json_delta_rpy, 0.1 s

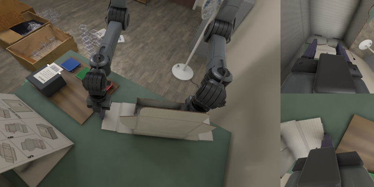R 547 -276 857, 21 0 -98, 2 -100 0, 0. L 539 107 919, -2 1 -100, -100 -3 2, 65. Base. Camera 770 -116 1457, -52 2 -85, -10 99 8

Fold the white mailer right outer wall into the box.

{"right": {"position": {"x": -0.1, "y": 1.4, "z": 7.7}}, "left": {"grip": 0.71}}
